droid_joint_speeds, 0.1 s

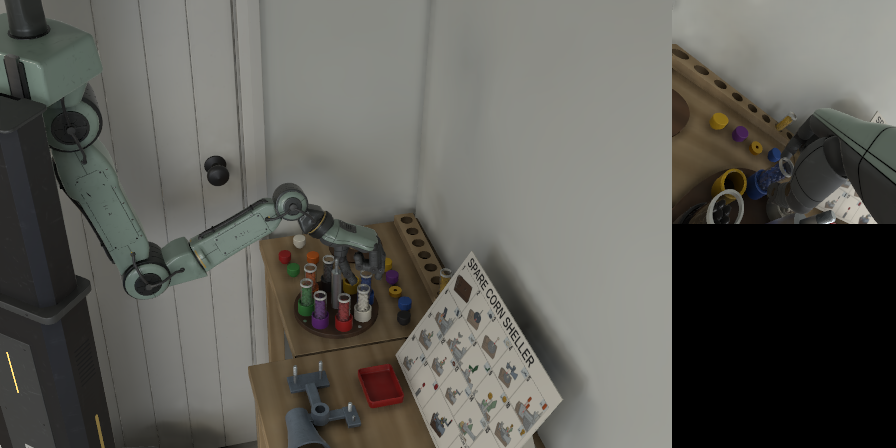R joints 43 8 106 -20 -69 15, 460 -443 88, -2 -25 -97, 48 -85 21, 23, tips 19 27 149, 20 84 150, 9 53 80, -13 51 72. Torso joints 667. Base. Camera -1024 -1097 1415, 72 36 -59, 45 -89 1

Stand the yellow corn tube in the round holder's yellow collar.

[0.01, 0.14, 0.25, 0.05, -0.37, -0.15, 0.80, 0.000, 0.000, 0.000, 0.000, 0.000, 0.000, -0.005, 0.005, 0.015, 0.000, -0.009, 0.018, -0.001, 0.000, 0.000, 0.00]
